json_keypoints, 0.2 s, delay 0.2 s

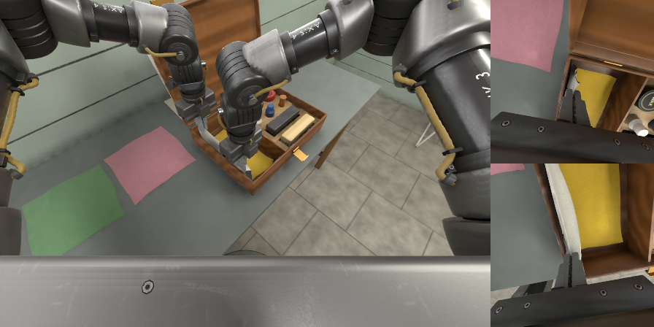R 426 10 115, -1 0 -100, 71 -70 0, 2. L 560 143 127, 0 0 -100, 71 -70 0, 2. Base. Head 0 57. Camera 120 0 584, 54 0 -84, 0 -100 0
{"right": {"points": [426.5, 10.4, 235.2, 417.9, 18.4, 115.2, 433.8, 2.6, 115.1]}, "left": {"points": [559.7, 143.1, 247.2, 567.8, 135.0, 127.2, 551.9, 150.7, 127.1]}, "base": [0.0, 0.0, 0.000], "head": [0.001, 0.999]}

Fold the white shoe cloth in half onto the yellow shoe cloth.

{"right": {"points": [435.9, 0.3, 225.8, 425.5, 10.5, 106.2, 440.8, -4.6, 105.6]}, "left": {"points": [570.4, 132.3, 235.3, 578.4, 124.4, 115.3, 562.8, 139.8, 115.2]}}
